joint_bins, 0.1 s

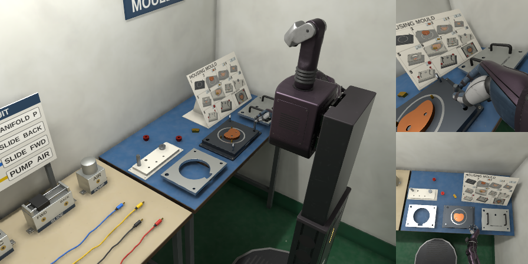R joints -41 50 6 116 -26 -28 147, 375 -355 100, 71 42 -57, 51 -86 0, 2, tips 13 28 105, 13 49 105, 6 37 53, -8 36 47, -18 35 42. Torso joints 772. Base. Camera -303 1028 1070, 50 -66 -57, -80 -60 0

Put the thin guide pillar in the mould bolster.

130 127 127 126 127 129 128 0 128 128 128 128 128 128 128 128 128 128 128 128 128 128 128 128 128 128 128
